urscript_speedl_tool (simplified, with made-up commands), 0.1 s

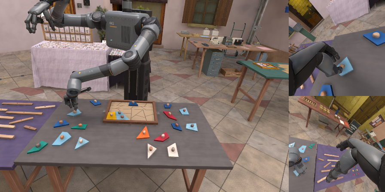R -531 146 925, 0 100 0, -49 0 -87, 96, tips 17 -13 122, 29 106 123, 6 107 125, -13 40 67. L -430 619 900, 0 100 0, 71 0 -70, 27, tips 17 -25 123, 25 -68 125, 6 -68 125, -13 -40 67. Base. Camera 674, 3 49 87, 100 -6 0

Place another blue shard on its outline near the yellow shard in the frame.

right: speedl(in_tool([0.000, 0.000, 0.000, 0.00, 0.00, 0.00]), a=5)
right: rq_move(0)
right: set_thumb([0.000, 0.000, 0.000])
right: set_index([0.000, 0.000, 0.000])
right: set_middle([0.000, 0.000, 0.000])
right: set_ring([0.000, 0.000, 0.000])
left: speedl(in_tool([0.001, 0.011, 0.041, -0.06, -0.01, 0.01]), a=5)
left: rq_move(196)
left: set_thumb([-0.001, -0.024, 0.000])
left: set_index([-0.007, 0.037, -0.001])
left: set_middle([0.000, 0.027, 0.000])
left: set_ring([0.000, 0.000, 0.000])
set_base([0.000, 0.000, 0.00])
